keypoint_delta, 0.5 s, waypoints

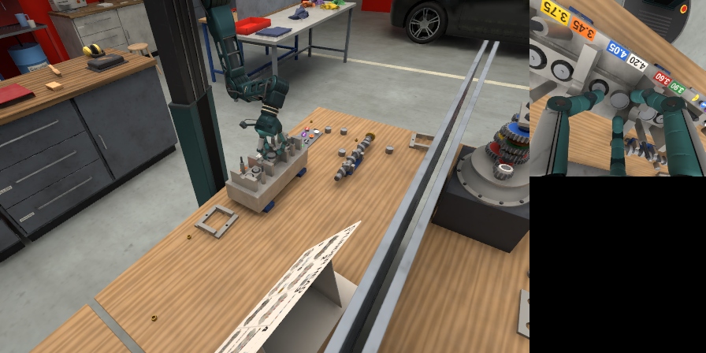R -16 645 908, 3 100 3, 59 -4 80, 46, tips 0 -32 152, 27 15 152, -27 15 152. Base. Camera 799, -4 65 76, 100 6 0

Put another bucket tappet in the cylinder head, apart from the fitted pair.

R500483500498501495502500504t500499500i502501501m499501500
